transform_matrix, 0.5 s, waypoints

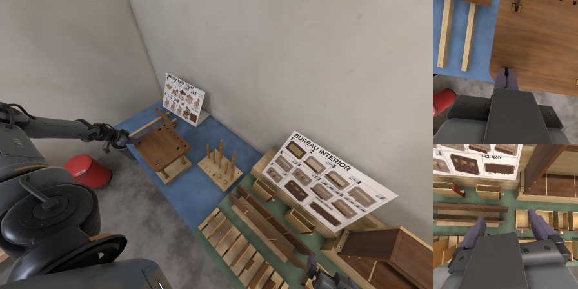R 410 -248 386, 60 -3 -80, 19 -97 18, 94. L 210 751 248, 47 0 -88, 1 -100 0, 6. Base. Head 46 57. Camera 208 50 997, 38 39 -84, 72 -69 0
right matrix: 0.779 0.190 0.598 0.410 0.257 -0.966 -0.028 -0.248 0.572 0.175 -0.801 0.386; gripper: 0.094
left matrix: 0.882 0.007 0.472 0.210 0.008 -1.000 0.001 0.751 0.472 0.003 -0.882 0.248; gripper: 0.006
base: 0.000 0.000 0.000
head: 0.804 0.995

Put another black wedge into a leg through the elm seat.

left matrix: 0.989 0.007 0.149 0.219 0.007 -1.000 -0.001 0.752 0.149 0.002 -0.989 0.239
head: 0.806 0.995
